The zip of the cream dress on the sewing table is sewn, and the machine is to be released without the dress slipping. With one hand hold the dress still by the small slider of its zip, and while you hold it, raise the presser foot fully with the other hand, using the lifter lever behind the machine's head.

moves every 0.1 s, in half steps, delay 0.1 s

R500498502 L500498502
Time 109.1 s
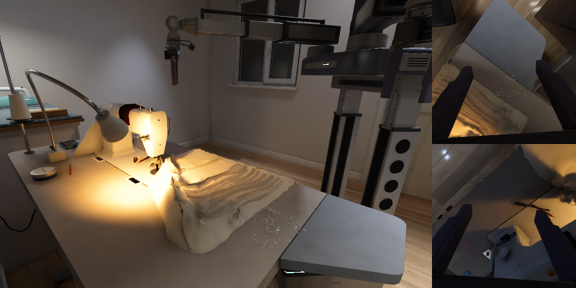C518 R453512509500600500506500400080e477449516 L597512363500600500506500400080e607449386

R502498496500496500500 L485498504500502502500
R505498488498492502500 L465498510502504504500
R509498477498486504500 L432498517501508508500
R511498469495478506500 L405496524503512510500
R514498461495474508500 L388496530502514514500
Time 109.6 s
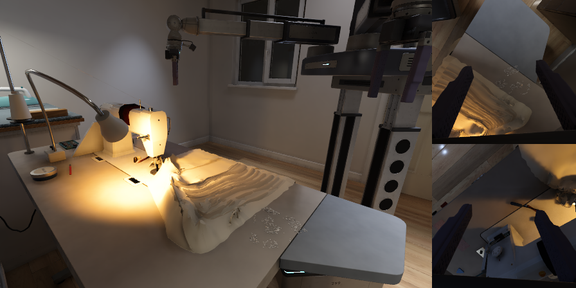C518 R454512505498600499513499401080e479449514 L588512365496600501502501400080e603449387

R514498459495474508500 L384494532504514515500
R517496458495474508500 L384494534504514515500
R517496458495474506500 L384494532504514515500
R516496460495474506500 L386492532502514514500
R517496458495474508500 L386492534502514516500
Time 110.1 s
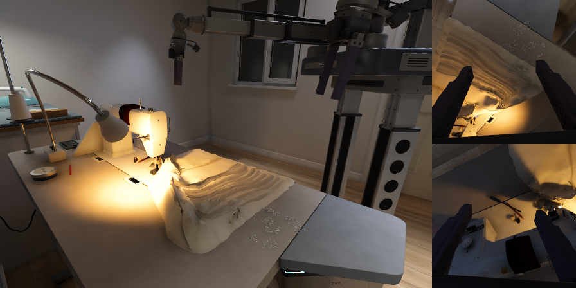C518 R458512494493600494538497407080e486449506 L556511373484599505488504401080e581449390

R519496456495474508500 L386490536504516517500
R521496458495474508500 L388490534504516515500
R519496458495474506500 L390490534504514515500
R521496456495472506500 L388488536504514515500
R521494454495472506500 L387488538504514517500
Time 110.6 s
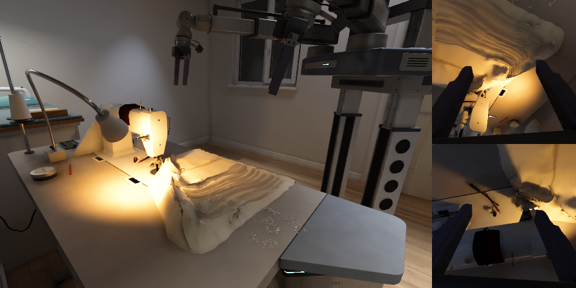C518 R463511483490599488556496417080e492449501 L530510380474596511476505403080e565449391

R523494454493474507500 L389486538502514514500
R523494454493474507500 L391486537502514514500
R525494456495474508500 L391484539504514515500
R525494456495474508500 L393484539504514515500
R525494454495474508500 L393484539504514517500
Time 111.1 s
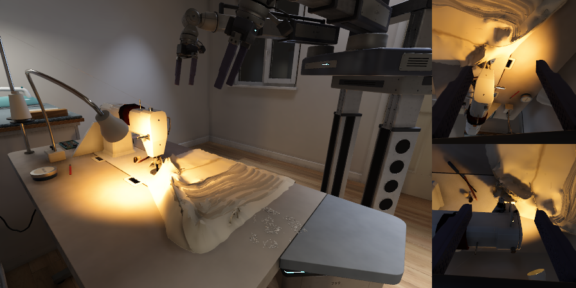C518 R468510472487597481574497433080e498449495 L502507389465592518464504407080e546449394

R527494455495474506500 L393484539502514516500
R527494453495474506500 L393482541502516514500
R527492457495476506500 L399482540504514515500
R524494462495478506500 L410482535505512513500
R523494468495480506500 L426486530503510510500
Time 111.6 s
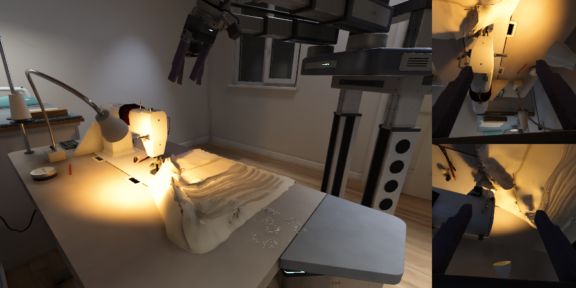C518 R475509460487596475587499451080e504449488 L475504398457587525452501412080e525449396

R517494476496484504500 L445488524501508508500
R511496487498490502500 L466490516501506506500
R505498494
hold
hold
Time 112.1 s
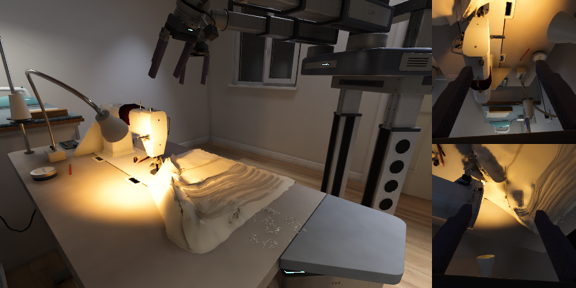C518 R478509455488595472591500460080e507449485 L465502402454584529448500415080e515449397

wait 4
L504496504
hold
hold
hold
L500498502
R502502502e502506502 L500502502e500506500
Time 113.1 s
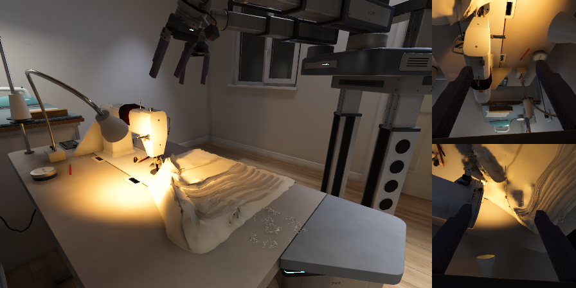C518 R478509455488595472591500459080e507449485 L465502402454584529448500415080e516449397

R502512502e502516502 L502512502e502516500
R502524502e502526502 L502522502e502526500
R502534502e502536500 L502534500e502536500
R502542502e500542498 L500542500e500542502
R500552502e500548496 L502550502e498548504
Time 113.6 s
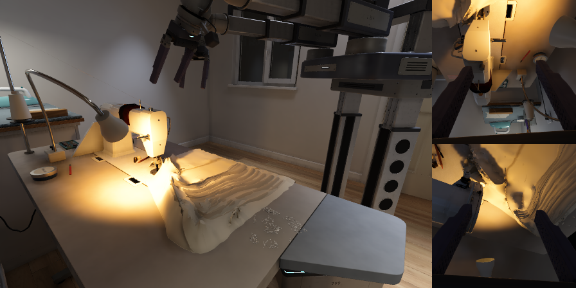C518 R478513455488595472591500459080e507454486 L465506402454584529448500415080e516454397

R500558502e497548494 L502558502e495548506
R502558502e499548494 L502558502e495548506
R502556502e500548498 L500554502e498548502
R502556502e500548498 L502552502e500548502
R502556502e500548498 L502552502e502548502
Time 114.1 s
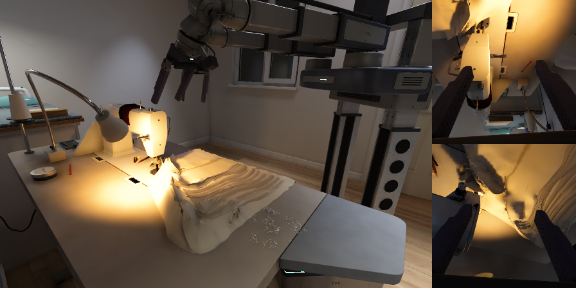C518 R478526455488596473591500459080e507466485 L465520402455585528448500415080e515466398

R502554502e500548500 L502552502e502548502
R502554500e502548500 L502552502e500548502
R500558502e500548498 L502554502e500548502
R500558502e500548498 L500554502e500548502
R502558502e500548498 L500554502e500548502
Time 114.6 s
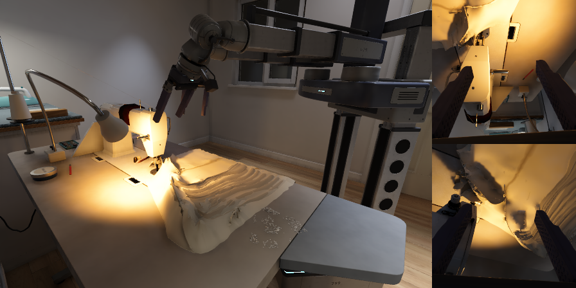C518 R478539455488596473591500459080e507478485 L465532402455585528448500415080e515478398

R502556502e502548500 L502552502e500548502
R502554502e502548500 L502550502e502548500
R500556502e500548500 L502552502e500548502
R502556502e500548498 L500552502e500548502
R502556502e500548498 L502552502e500548502
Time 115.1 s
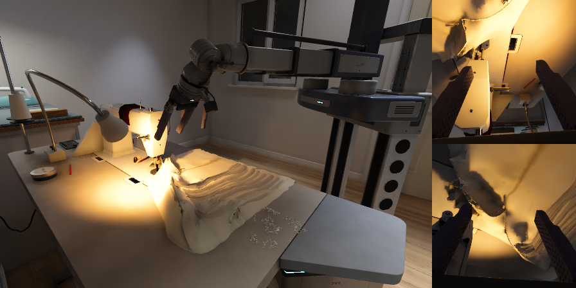C518 R478551455488596473591500459080e507491485 L465544402455585528448500415080e515491398

R502556500e502548500 L502552500e500548500
R500556500e500548498 L502554500e500548502
R500556500e500548498 L500554502e500548502
R502552502e502548502 L500548502e502548500
R502544502e505548507 L502540502e508548499
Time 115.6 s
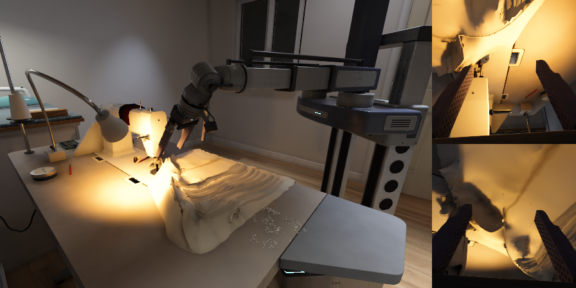C518 R478564455488596473591500459080e507504485 L465557402455585528448500415080e515504398

R502532502e505536507 L502528500e508536497
R500516502e502522504 L502516500e504522500
hold
hold
L502496502
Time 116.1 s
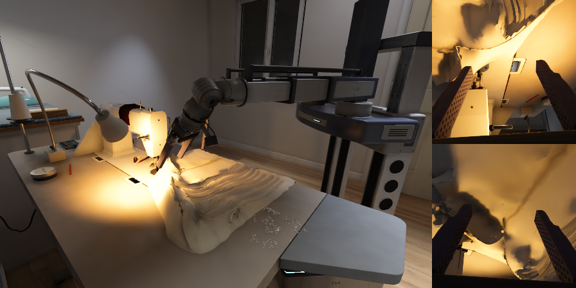C518 R478571455488595472591500460080e507511486 L465564402454584529448500415080e516511397

hold
R502498502
R502498500500500500460 L500496502500500502460
R499498494498500502460 L491492507502500504460
R494496483498500502460 L480484514505500511460
R487494468496500502500 L465470522512500517500
R481492454494500503500 L455458529516500524500
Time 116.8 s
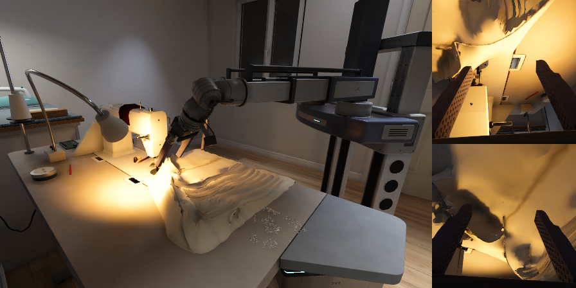C518 R477571454487595471591500459080e507511485 L463563403451582530448500415080e516511398

R477492447494500503460 L448448533517500528460
R478492445494500503460 L448442535519500530460
R477492447492500503464 L450438533519500530460
R479490448492498503500 L455438529519498530460
R479490450492498503500 L459438528517500528463
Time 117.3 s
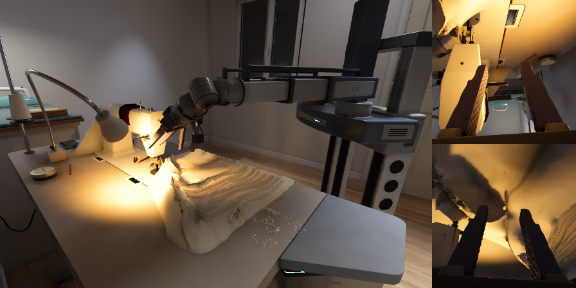C518 R471569440485593466591500460036e501511474 L450550411433561541448500415033e513511398

R481490454494500503500 L465440522515500526500
R484492464496500504500 L472448517514500522500
R489494473 L482458514510500517500
R496494485498500502500 L491472509505500511500
hold
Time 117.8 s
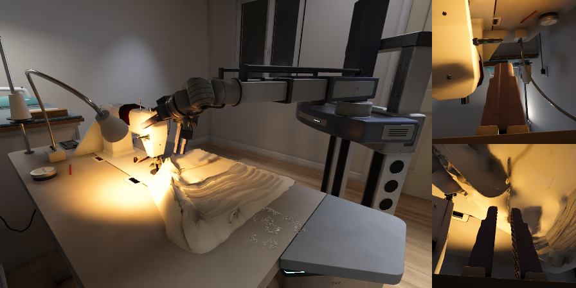C518 R467568430483591462592500460017e499511468 L443539415423544547448500415000e512511399

R502496500 L500494502
hold
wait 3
R502496504
hold
hold
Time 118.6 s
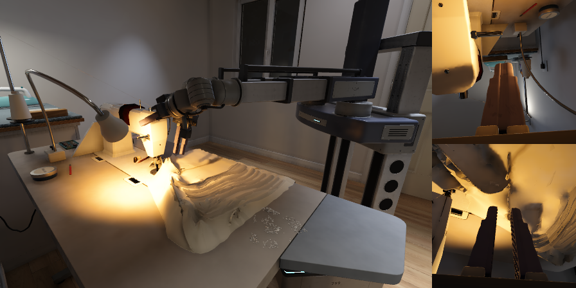C518 R467568429483591461592500460017e499511468 L442538415422542547448500415000e512511399

hold
R502498502 L502498502
R502508502e500512502 L502508502e502512500
R502526502e500528502 L502524502e500528500
R500544502e498542498 L502544502e500542500
R500556502e496548496 L502554502e498548502
R500558500e497548494 L500556502e498548502
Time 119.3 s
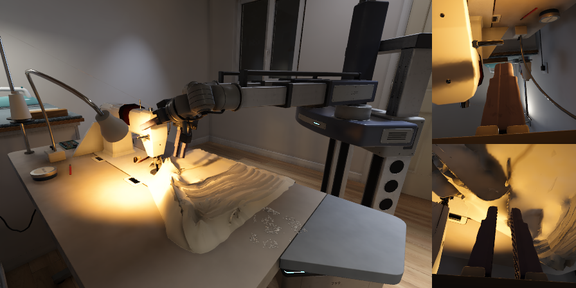C518 R467573430483591462592500460017e499516468 L442542415422542547448500415000e512516399

R502556500e498548496 L500552502e498548502
R502550502e500548500 L502548502e500548500
R502540502e503548508 L502536502e504548498
R502522502e501530506 L502518500e504530498
hold
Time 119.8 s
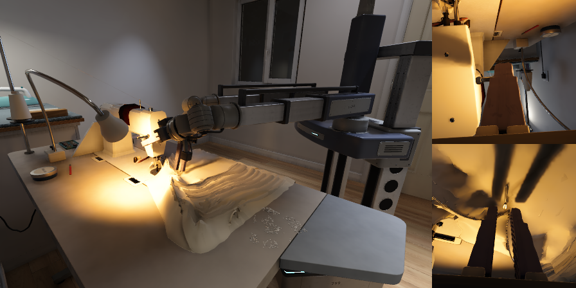C518 R467585430483591462592500460017e499528468 L442555416423542547448500415000e512528399

hold
hold
hold
hold
R500498502500500500495 L493498507
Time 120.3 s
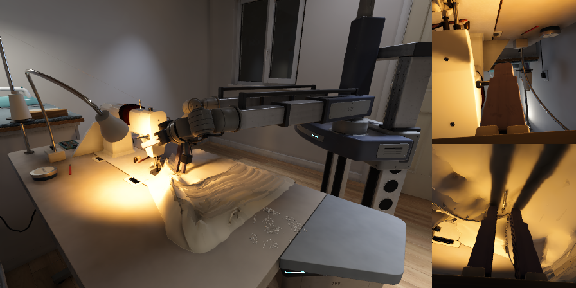C518 R467586430483591461592500460017e499529468 L442556415422542547448500415000e512529399

L487500513
L478500518500500498500
L474498519
R502498500500500500496 L474498517
L478498516
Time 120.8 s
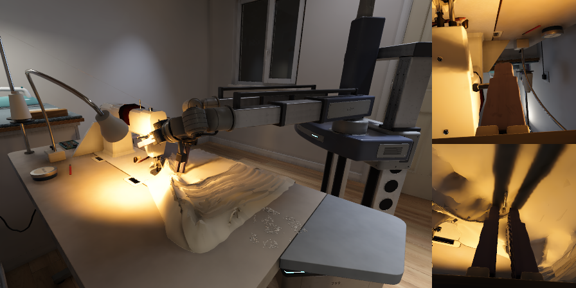C518 R467586430483591461592501460008e499529468 L437556418423542547448500415000e508529401

R502498500498500500497 L485496512
L489496509
R500498502 L495496506
hold
hold
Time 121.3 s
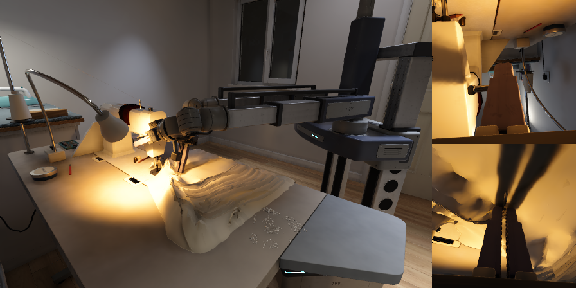C518 R467586430483590461592500460005e499530468 L434556420423542547448500415000e505530403

R502498502500500500504
hold
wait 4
L500492502500500502500
L500488502502500504500
L500482502503500506500
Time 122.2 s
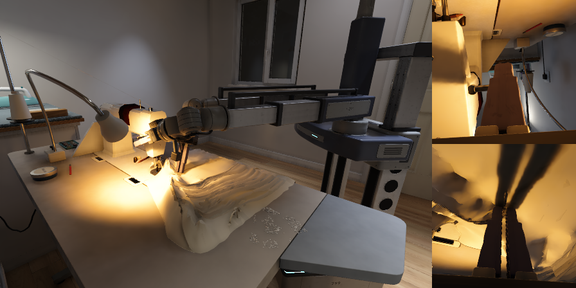C518 R467587430483590461592500460005e499530468 L434556420422542547448500415000e505530403

L502480502505500507500
L502476504505500509500
L504474504505500509500
L505472507505500509500
L507474509505500509500
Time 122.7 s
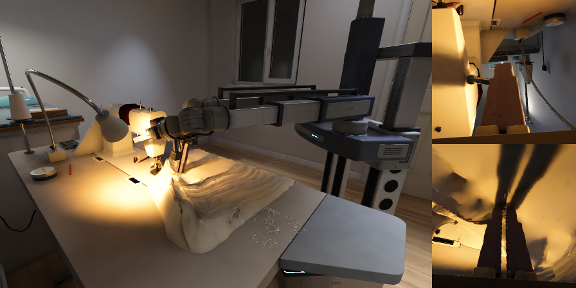C518 R467587430483590461592500460005e499530468 L434552421420535549448500415000e506530402

L509476511505500509500
L511478513505500507500
L513480513504500504500
L513484513504502504500
L513486513
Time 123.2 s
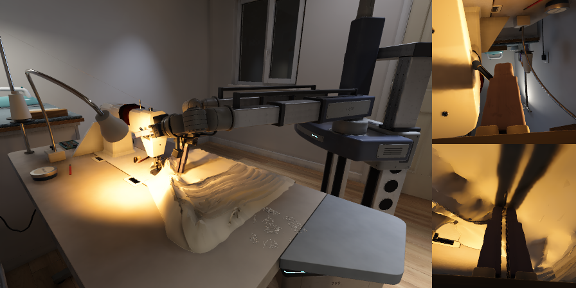C518 R467587430483590461592500460005e499530468 L435548422418529549449500414000e509530404

L511490511502502502500
L511490511
R502494502
hold
hold
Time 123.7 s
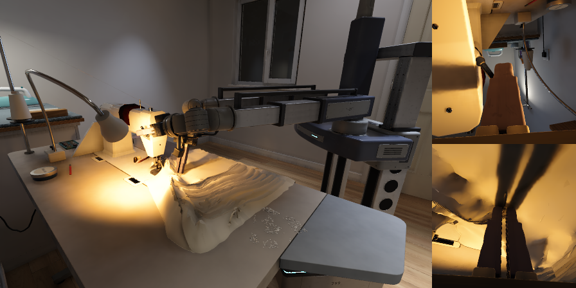C518 R467587430483590461592500460005e499530468 L436547423417527549449500414000e510530404

L504498502498502498500
L499504494496502496500
L508508483496502496500
R500498500500500500515 L521510474496502496500
L538506466498500496500
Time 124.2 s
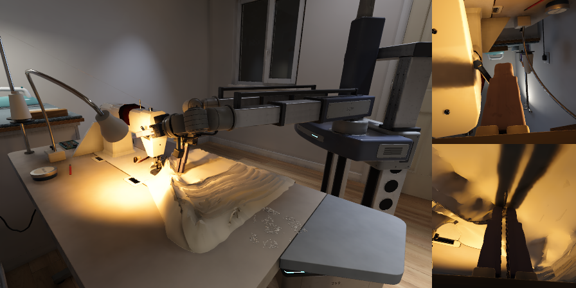C518 R467586430483590461592500460005e499530468 L437549421419530550448500415000e509530403

L550504463498500498530
L556500466
L552498469
L538498480
L524498486
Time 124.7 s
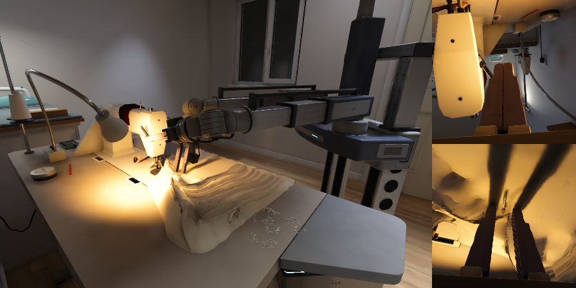C518 R467586430483590461592500460020e499530468 L449550412419532549448500415004e519530396

hold
hold
hold
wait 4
R500492502 L502492502
R500480502e500482500 L502480502e500482500
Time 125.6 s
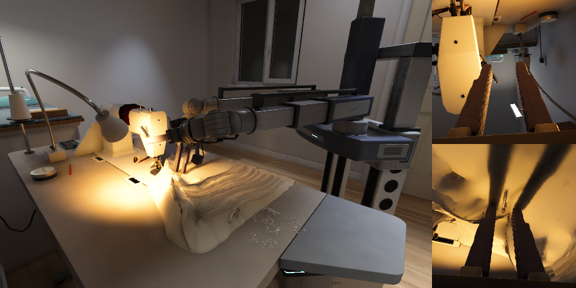C518 R467586429483590461592500460020e499530468 L450550411419532549448500415030e522530394

R500462502e500466500 L502462502e500466500
R502446502e502456502 L502446500e500456498
R502438502e503450506 L502438500e502450498
R502436502e503452506 L502436502e502452498
R500440502e502452502 L500442502e500452500
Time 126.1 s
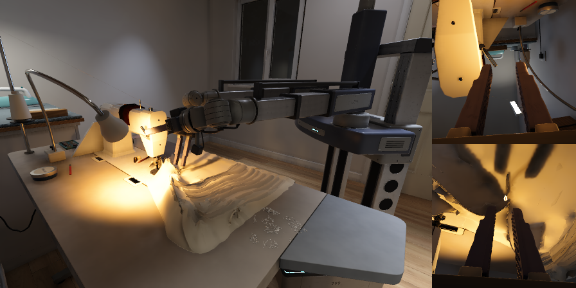C518 R467578430482590460592500460020e499521468 L451541411419531550448500415030e522521394

R500450502e496452496 L500454502e498452502
R502468502e497466492 L500472502e498466502
R502486500
L502498502
hold
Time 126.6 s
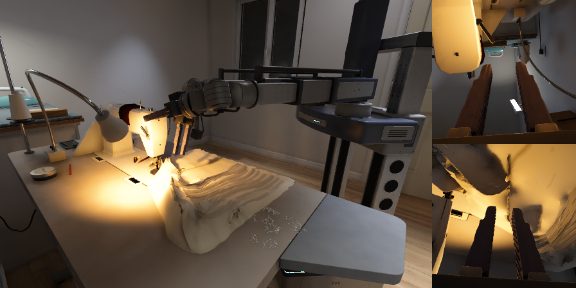C518 R467569430483590461592500460020e499512468 L450532411419532549448500415030e522512394

hold
hold
hold
hold
hold
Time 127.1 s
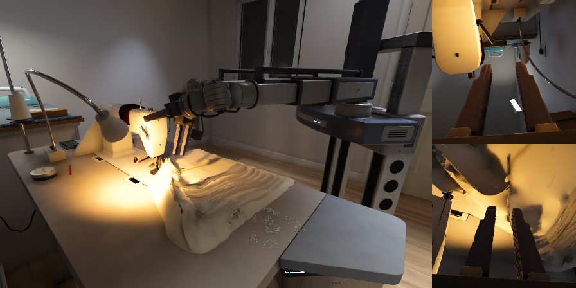C518 R467569429483590461592500460020e499512468 L450532411419532549448500415030e522512394

hold
hold
hold
hold
hold
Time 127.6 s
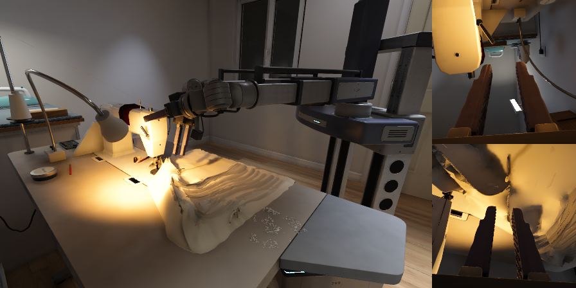C518 R467569429483590461592500460020e499512468 L450532411419532549448500415030e522512394

done
